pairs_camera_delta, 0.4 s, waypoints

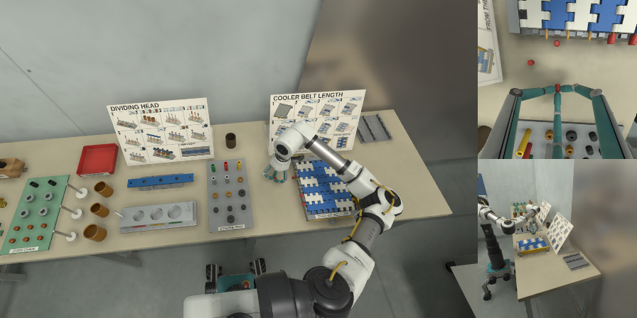R 158 86 1052, -4 48 87, -36 81 -46, 6, tips 0 -11 199, 11 6 200, -5 3 197. Base. Head -6 60. Camera 997, 0 -49 -87

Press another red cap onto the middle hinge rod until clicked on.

position x=+49 y=+27 z=-18 rotation rx=+3.7 ry=+27.7 rz=-18.2 grip=-6 thumb thumb_x=+0 thumb_y=+7 thumb_z=-2 index index_x=-8 index_y=-9 index_z=-3 middle middle_x=+2 middle_y=-1 middle_z=-1
